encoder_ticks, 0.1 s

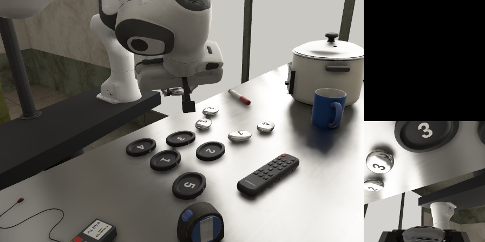R joints 155 -50 -118 88 -8 74 -102, 630 -45 136, -42 42 -80, -71 -71 0, 43. L joints -101 -24 137 118 71 18 -65, 607 -22 132, 42 -42 -80, -71 -71 0, 43. Camera 1041 -657 387, -50 76 -42, 84 53 -4
3812,1474,703,3055,1955,2888,884,43,900,1771,3609,3385,2854,2249,1311,43

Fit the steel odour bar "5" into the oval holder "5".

3812,1474,703,3055,1955,2888,884,37,900,1771,3609,3385,2854,2249,1310,64
